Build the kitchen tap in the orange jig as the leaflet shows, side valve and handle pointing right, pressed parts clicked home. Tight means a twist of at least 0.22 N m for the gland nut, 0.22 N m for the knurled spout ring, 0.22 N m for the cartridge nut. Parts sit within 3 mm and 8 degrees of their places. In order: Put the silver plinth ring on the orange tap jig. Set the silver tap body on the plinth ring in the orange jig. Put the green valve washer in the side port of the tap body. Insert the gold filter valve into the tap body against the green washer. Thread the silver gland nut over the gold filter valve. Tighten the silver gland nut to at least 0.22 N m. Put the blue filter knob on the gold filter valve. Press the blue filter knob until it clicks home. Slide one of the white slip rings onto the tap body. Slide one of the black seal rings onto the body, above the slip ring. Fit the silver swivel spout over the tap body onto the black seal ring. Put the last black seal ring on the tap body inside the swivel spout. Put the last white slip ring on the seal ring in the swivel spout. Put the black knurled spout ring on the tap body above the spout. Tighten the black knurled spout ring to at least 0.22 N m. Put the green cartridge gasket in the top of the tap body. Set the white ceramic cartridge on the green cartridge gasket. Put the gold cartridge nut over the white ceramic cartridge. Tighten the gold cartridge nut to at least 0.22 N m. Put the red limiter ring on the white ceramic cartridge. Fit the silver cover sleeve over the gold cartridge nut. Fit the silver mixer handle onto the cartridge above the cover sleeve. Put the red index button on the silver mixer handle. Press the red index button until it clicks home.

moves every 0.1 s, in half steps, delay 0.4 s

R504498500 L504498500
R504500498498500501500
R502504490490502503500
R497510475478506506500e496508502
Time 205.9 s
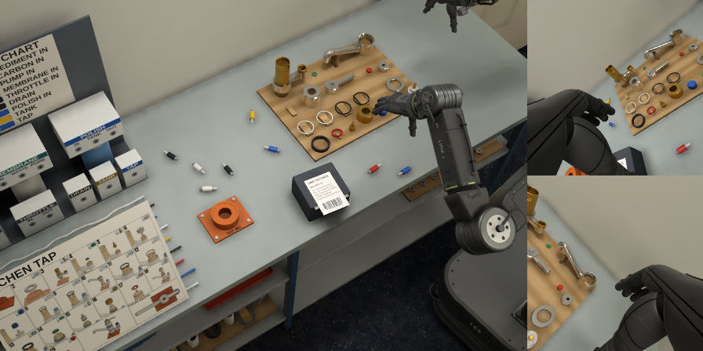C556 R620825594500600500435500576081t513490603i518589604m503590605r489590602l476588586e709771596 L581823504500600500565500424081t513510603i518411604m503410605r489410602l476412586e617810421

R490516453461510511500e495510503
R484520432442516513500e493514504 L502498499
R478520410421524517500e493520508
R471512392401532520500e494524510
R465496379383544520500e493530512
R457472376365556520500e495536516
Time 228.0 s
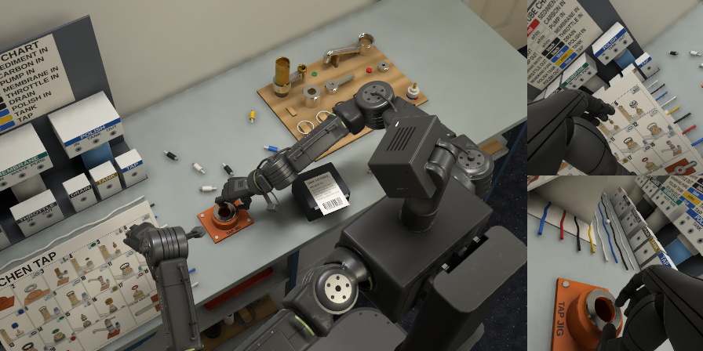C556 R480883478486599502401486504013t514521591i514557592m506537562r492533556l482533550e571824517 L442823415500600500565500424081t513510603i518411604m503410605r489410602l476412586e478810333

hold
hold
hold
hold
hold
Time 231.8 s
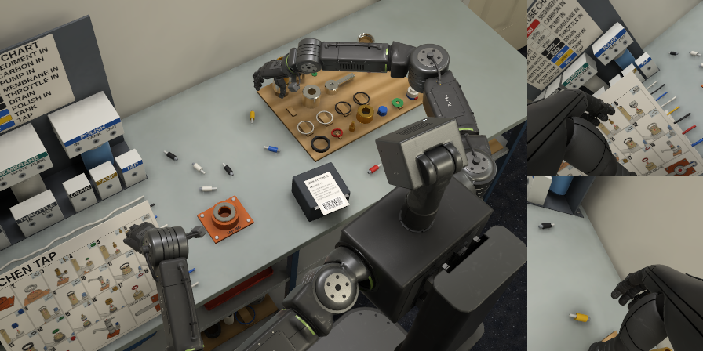C556 R507857564498600501411497545056t513505604i518574605m504574605r489574602l477576592e600807531 L442823416500600500565500424081t513510603i518411604m503410605r489410602l476412586e478810332

R520512553
R512514529
hold
hold
R503500499500502500500
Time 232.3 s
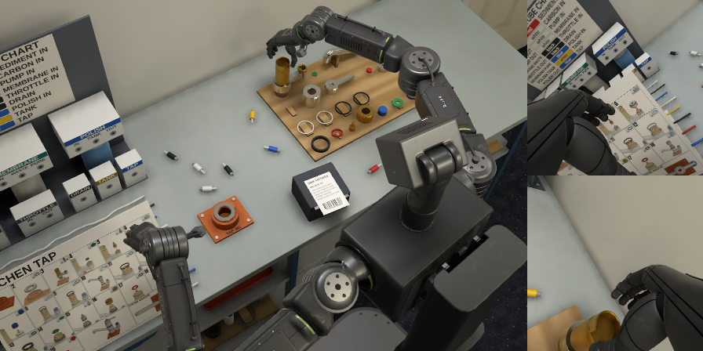C556 R514856586500600499415500553056t513505604i518574605m504574605r489574602l477576591e593808529 L442823416500600500565500424081t513510603i518411604m503410605r489410602l476412586e478809332

hold
hold
R499510497
R499524497
R497538496
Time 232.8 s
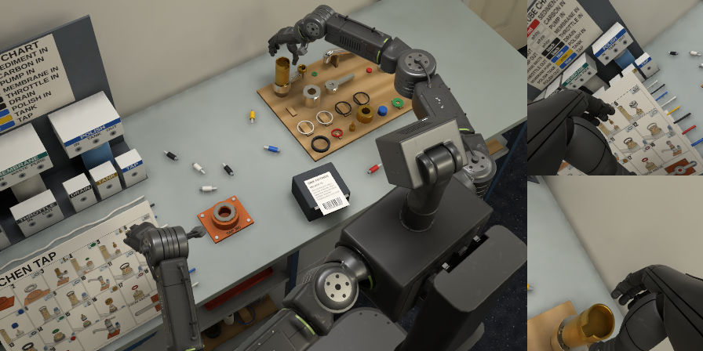C556 R514857588500600500416500554056t513505604i518574605m504574605r489574602l477576591e592809529 L442823416500600500565500424081t513510603i518411604m503410605r489410602l476412586e478809332

R496544498
R498542499
R501536498t500503500i500497500m500497500r500497500l500497500
R503524499t500505500i500495500m500495500r500495500l500495500
R502514496t500505500i500495500m500495500r500495500l500495500
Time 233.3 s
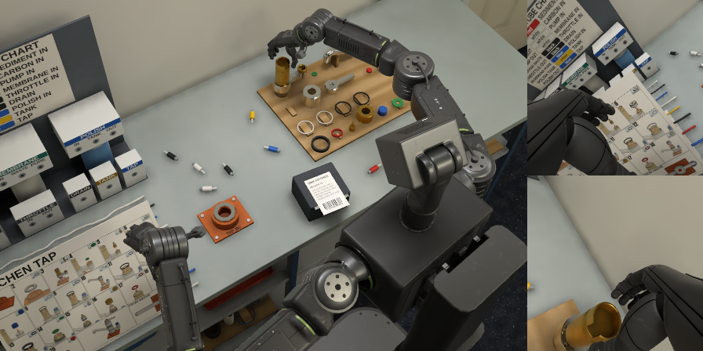C556 R514861587500600500416500554056t513505604i518574605m504574605r489574602l477576591e591811529 L442823416500600500565500424081t513510603i518411604m503410605r489410602l476412586e478809332

Rt500505500i500495500m500495500r500495500l500495500
Rt500505500i500495500m500495500r500495500l500495500
R503500499i500495500m500495500r500495500l500495500
Rt500504500i500495500m500495500r500495500l500495500
Rt500499500i500495500m500495500r500495500l500495500
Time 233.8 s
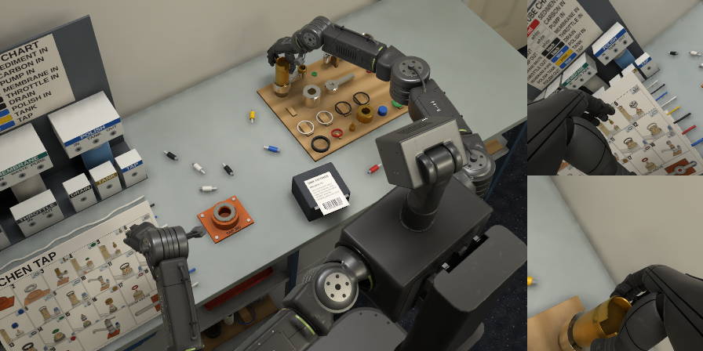C556 R513867587500600500416500554046t513510604i518568605m504569605r489568602l477569592e590814528 L442823416500600500565500424081t513510603i518411604m503410605r489410602l476412586e478809332

Rt499500500i500499500m499500500r500495500l500496500
Rt501515498i500494499m500497499
Rt502530492i500487497m500494498
Rt504538486i499481495m501490497
Ri499480494
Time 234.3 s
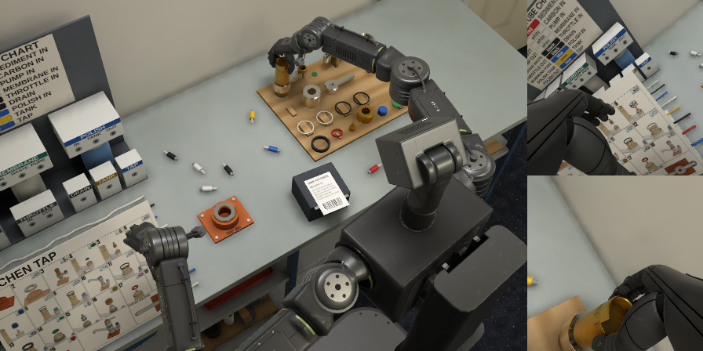C556 R513867587500600500416500554038t513512605i518563605m504563605r489561602l477562592e590815528 L442823416500600500565500424081t513510603i518411604m503410605r489410602l476412586e478809332

Rt503536486i499477493m501486496r500497500l500497500
Rt502528491i499481495m500487497
Rt502525492i499483496m500488497
Rt502526492
Rm501489497r500496499
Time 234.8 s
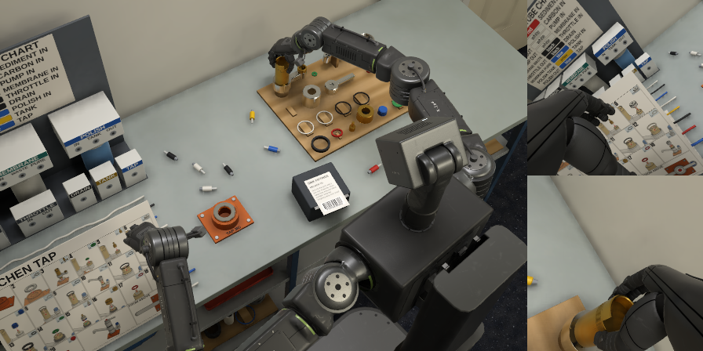C556 R513867588500600500416500554034t513517604i518563605m503564605r489558602l477560592e590815528 L442823416500600500565500424081t513510603i518411604m503410605r489410602l476412586e478809332

hold
hold
hold
Rt501527492r500499500
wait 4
R503486499
R504474497
R503462499
R502450496t501531490i498482495m501488497r501499500
R496448487t502534487i498480494m501487496
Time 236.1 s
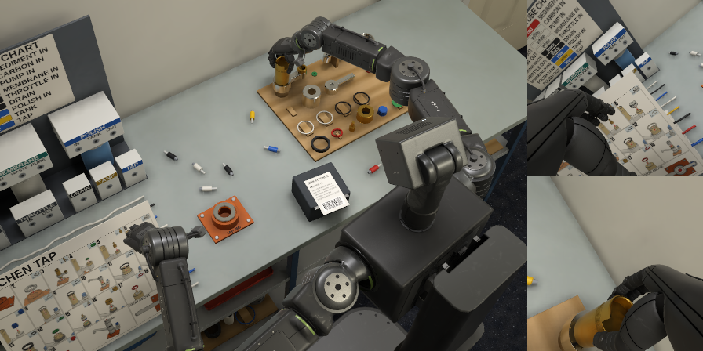C556 R513867587500600500416500554034t513516604i519562605m503563605r489555602l477558592e590815528 L442823416500600500565500424081t513510603i518411604m503410605r489410602l476412586e478809332

R488444476t503537485i499478493m501486495r501499499
R468450452e497466501
R450454427501500498500r500498499e493462496
R437460400i498478493r500495499e486464497
R428464382502500496500e480466492
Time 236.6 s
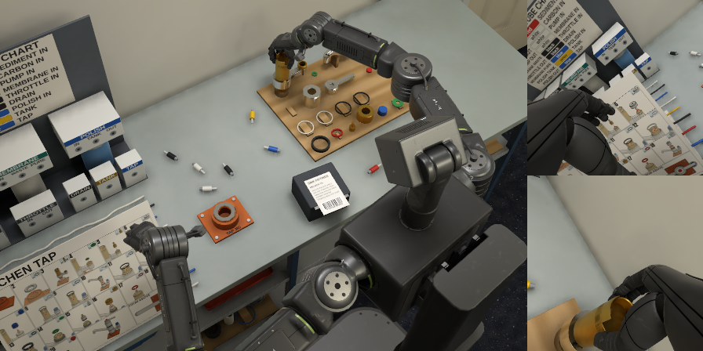C556 R513861587500600500416500554034t513516604i518562605m503563606r489556603l477558592e591811529 L442823416500600500565500424081t513510603i518411604m503410605r489410602l476412586e478810332

R427468370e471468490
R428470364r501499500e464464486
R433472360501498498500
R438476358502500496500
R443478356502500496500
